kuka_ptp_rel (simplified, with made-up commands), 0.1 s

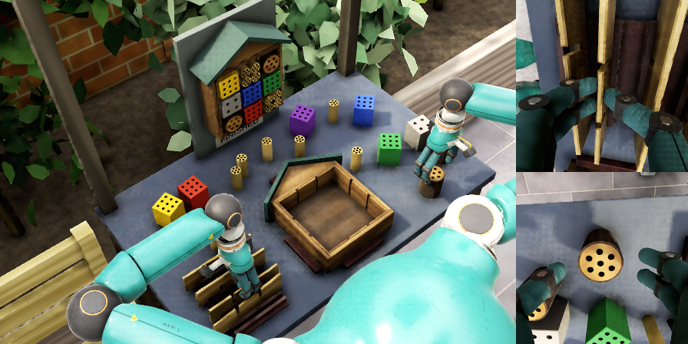R joints 126 130 -92 134 106 -90 -60, 307 -422 98, -1 0 -100, 1 100 0, 71, tips 0 -45 146, 12 43 147, -12 43 147. L joints 118 67 -78 127 -71 85 85, 359 125 65, -16 0 -99, 99 -1 -16, 3, tips 0 9 146, 12 -11 147, -12 -11 147. Torso joints 373. Base. Camera -215 451 1222, 54 -36 -76, -61 -79 -5

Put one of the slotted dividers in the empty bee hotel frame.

R: GRIP(70.8)
L: PTP_REL {A1 0.04, A2 -0.01, A3 0.02, A4 0.04, A5 0.04, A6 0.02, A7 0.06}
L: GRIP(0.0)
L: SET_thumb({thumb_x 0.0, thumb_y -7.2, thumb_z -4.6})
L: SET_index({index_x 0.0, index_y 5.7, index_z -3.0})
L: SET_middle({middle_x 0.0, middle_y 5.7, middle_z -3.0})
